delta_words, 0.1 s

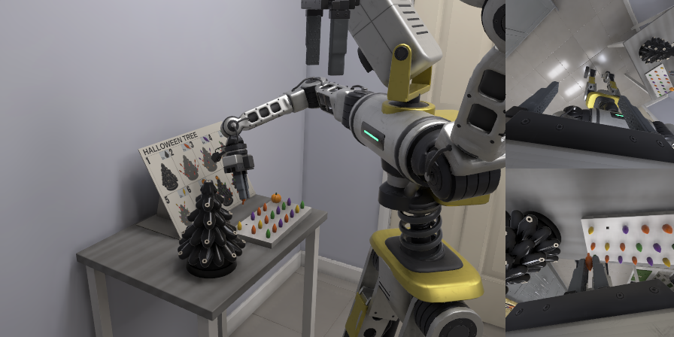R -27 537 1271, 18 91 -37, 41 27 87, 12. L 104 78 691, 0 100 0, -14 0 99, 110. Base. Camera 669, 0 34 94, 100 0 0

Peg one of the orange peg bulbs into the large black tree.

R left 14 up 3 near 31 tipnear 7 tipleft 4 close 12 L right 0
